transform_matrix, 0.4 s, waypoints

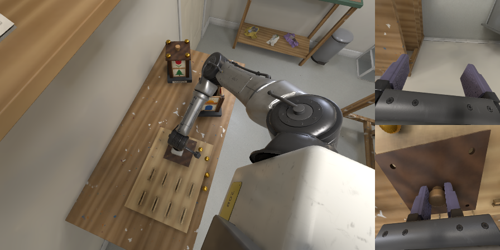R 302 -186 66, 0 0 -100, -14 99 0, 27. L 279 519 287, 0 0 -100, 0 100 0, 94. Base. Head -62 68. Camera 186 -50 862, 17 -32 -93, -89 -46 0
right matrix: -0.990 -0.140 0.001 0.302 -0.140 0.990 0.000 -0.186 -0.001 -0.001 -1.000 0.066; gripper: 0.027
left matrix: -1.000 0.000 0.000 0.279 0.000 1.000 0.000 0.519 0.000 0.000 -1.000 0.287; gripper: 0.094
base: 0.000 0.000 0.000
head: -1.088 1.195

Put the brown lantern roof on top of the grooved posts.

right matrix: -0.967 -0.254 -0.004 0.301 -0.254 0.967 -0.001 -0.285 0.004 0.000 -1.000 0.196; gripper: 0.001
left matrix: -1.000 0.000 0.000 0.279 0.000 1.000 0.000 0.518 0.000 0.000 -1.000 0.287
